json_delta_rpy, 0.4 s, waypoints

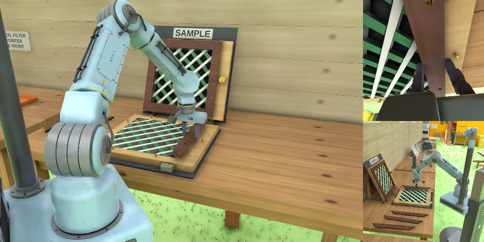R 494 282 63, 0 0 -100, 65 -76 0, 39. Base. Camera -24 -606 524, 45 81 -37, 87 -49 0

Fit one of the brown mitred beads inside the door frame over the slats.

{"arm": {"position": {"x": 0.2, "y": -0.1, "z": -11.7}, "grip": 0.00}, "base": {"forward": -0.1, "left": 0.1, "turn_left": 0.0}}
